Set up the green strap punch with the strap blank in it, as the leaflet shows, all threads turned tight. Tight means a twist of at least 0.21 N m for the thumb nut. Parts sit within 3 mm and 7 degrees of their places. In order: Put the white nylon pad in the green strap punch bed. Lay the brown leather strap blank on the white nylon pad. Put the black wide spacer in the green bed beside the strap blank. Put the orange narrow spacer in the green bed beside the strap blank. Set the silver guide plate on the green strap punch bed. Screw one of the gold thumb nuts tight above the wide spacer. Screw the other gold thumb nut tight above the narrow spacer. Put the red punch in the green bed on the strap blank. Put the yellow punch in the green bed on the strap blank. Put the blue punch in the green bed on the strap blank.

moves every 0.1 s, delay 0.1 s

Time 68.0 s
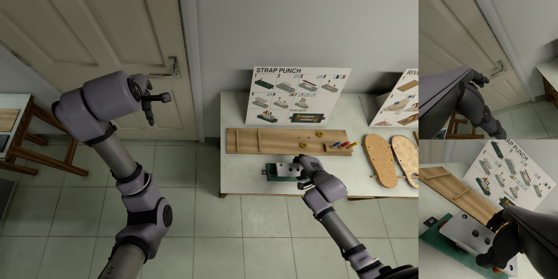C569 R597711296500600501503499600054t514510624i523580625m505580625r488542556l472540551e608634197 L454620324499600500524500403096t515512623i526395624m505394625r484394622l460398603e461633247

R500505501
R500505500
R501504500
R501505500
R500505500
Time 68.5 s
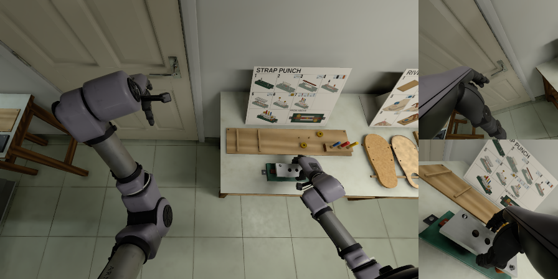C569 R597715296500600501503499600054t514510624i523580625m505580625r488542556l472540551e606635197 L454620324499600500524500403096t515512623i526395624m505394625r484394622l460398603e461633247

Rt503523497r500501500
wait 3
R500500500t502516498i499492499m500492498
Rt501505500i500498500m500498500
Rt500499500i500501500m500501500
R500500500
Ri500501500m500501500
Rt500499500i500501500m500501500
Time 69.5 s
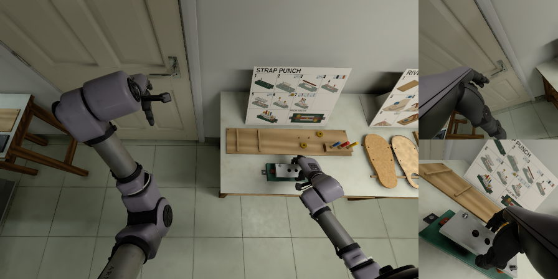C569 R597715296500600501503499600059t515508624i524581626m505582625r488543556l472540551e605636197 L454620324499600500524500403096t515512623i526395624m505394625r484394622l460398603e461633247

Rt500497500i500503500m500503500
Rt500493500i501507500m500507500r500499503l500499503
Rt500494500i501508500m500508500r500498506l500499504
Rt500498500r500497507l500499504
Rr500498506l500499504
Rr500499504l500499504
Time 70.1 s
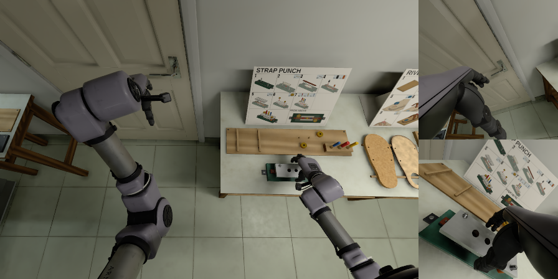C569 R597715296500600501503499600073t515503625i524590626m505590625r489540563l473539556e605636197 L454620324499600500524500403096t515512623i526395624m505394625r484394622l460398603e461633247

R500498500l500499503
R500490501500499500500
R503482505500497500500r500500501
R510482517500492500500
R517488529500487500500
